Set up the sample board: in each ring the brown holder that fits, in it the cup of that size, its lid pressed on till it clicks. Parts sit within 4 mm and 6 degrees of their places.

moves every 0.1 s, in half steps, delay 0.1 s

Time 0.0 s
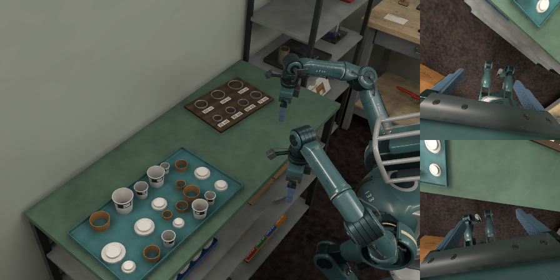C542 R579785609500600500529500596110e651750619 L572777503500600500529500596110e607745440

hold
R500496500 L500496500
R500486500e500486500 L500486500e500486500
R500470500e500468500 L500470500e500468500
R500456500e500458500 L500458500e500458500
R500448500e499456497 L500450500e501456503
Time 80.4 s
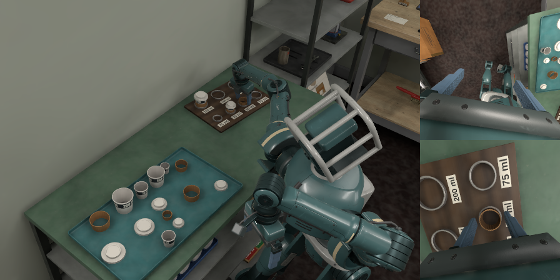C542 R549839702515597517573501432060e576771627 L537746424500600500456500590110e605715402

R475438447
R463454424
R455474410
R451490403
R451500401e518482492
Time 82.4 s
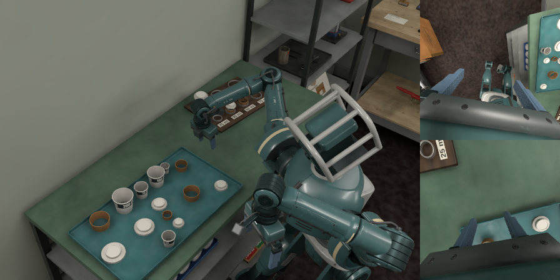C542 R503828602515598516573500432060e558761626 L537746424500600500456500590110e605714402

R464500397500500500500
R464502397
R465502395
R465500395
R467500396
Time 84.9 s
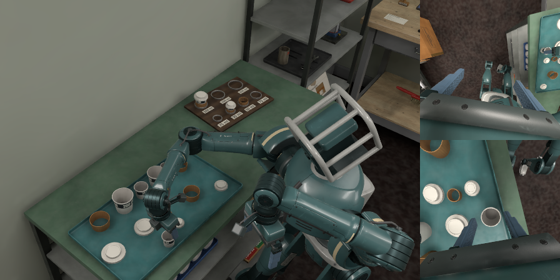C542 R472834499515598516573500431060e489781561 L537746424500600500456500590110e605714402

R500536500
R500540500
R500530500
R500516500
hold
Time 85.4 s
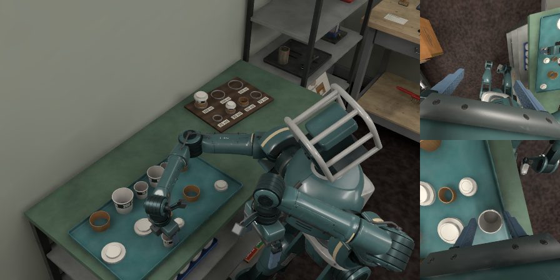C542 R472842499515598516573500431060e489785561 L537746424500600500456500590110e605714402

R500502500
R500500500500500500485
R500500500
hold
hold
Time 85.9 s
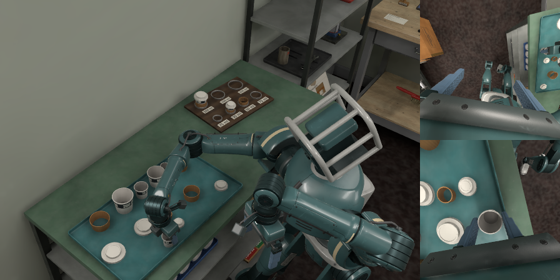C542 R472842499515598516573500431049e489785561 L537746424500600500456500590110e605714402

hold
hold
hold
R502486501
R502468505
R504446521
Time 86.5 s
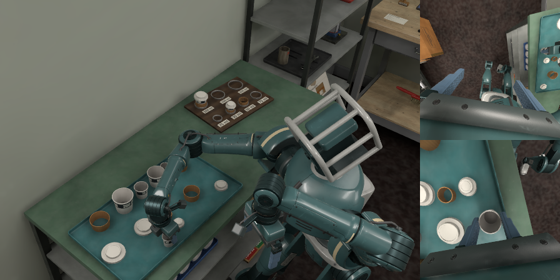C542 R472840499515598516573500431045e489783561 L536746424500600500456500590110e605714402

R508436539
R514438565e511462566
R520448590e522458586
R524462603
R526476609
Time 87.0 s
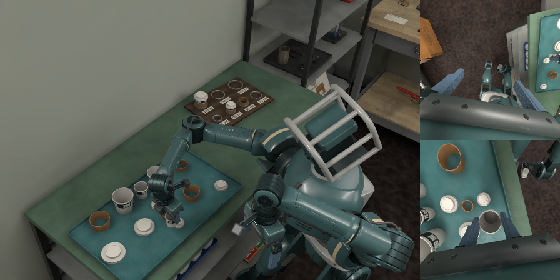C542 R476825515515598515573500431045e494775580 L537746424500600500456500590110e605714402

R527488610
R527494610
R530496609
R530498609
R530500609
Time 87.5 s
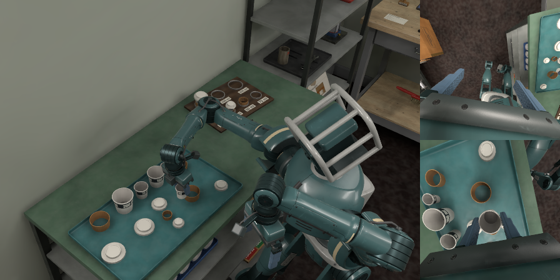C542 R484822544515598516573500431045e511775605 L537746424500600500456500590110e605714402

R531500607
R533500608
R533500608
R533500608
R535500609
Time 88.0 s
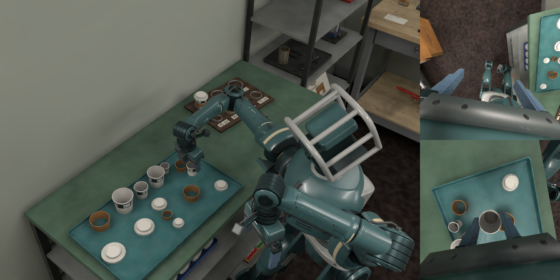C542 R493822574515598516573500431045e537776622 L537746424500600500456500590110e605714402

R536500608
R537500606e602482523
R537500606e602456514
R538500607e598442505
R538498607
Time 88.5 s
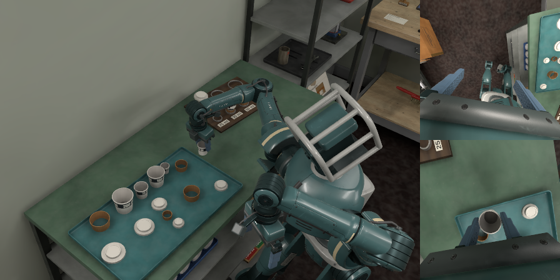C542 R503822603515598516573500431045e565768627 L537746424500600500456500590110e605715402

R539498605
R540502603
R542500604
R542500604e549498491
R544500605e542502491
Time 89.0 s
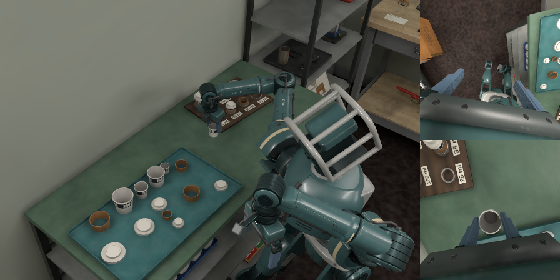C542 R513822628515598516573500431045e580764625 L537746424500600500456500590110e605714402

R542500604e534502492
R545500604e527498492
R546500602e519500495
R547500603e514502496
R546500602e502506501
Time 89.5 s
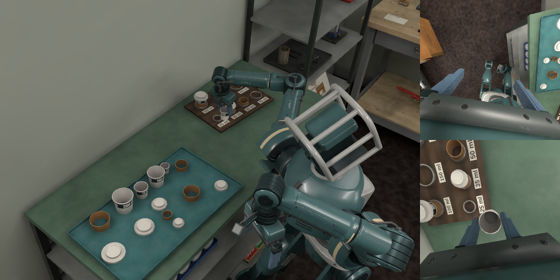C542 R527821659515597516573500431045e590765623 L537746424500600500456500590110e605714402

R546500602e496508502
R547500600
R548502601
R548504601
R545510595
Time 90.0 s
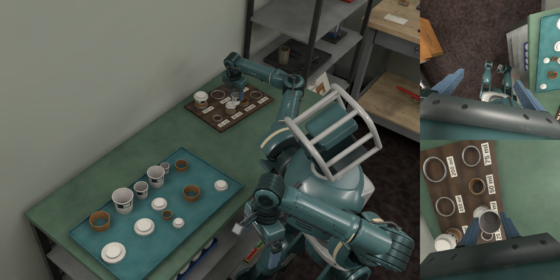C542 R541821686515597516573500431045e585767625 L537746424500600500456500590110e605714402

R538526579
R528540560
R513538533
R502530513
R497516501
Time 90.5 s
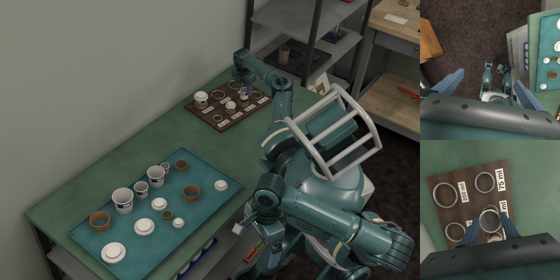C542 R550829702515597517573500431045e577772627 L536746424500600500456500590110e605714402

hold
hold
hold
R497502501
R497504501
R497512501
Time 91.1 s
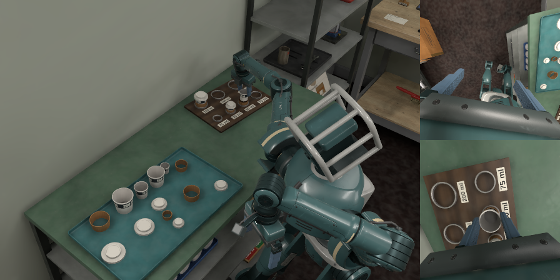C542 R549830702515597517573501432045e577773627 L537746424500600500456500590110e605714402

R498522499
R498528499
R500528500e499520502
R500520500
R500510500
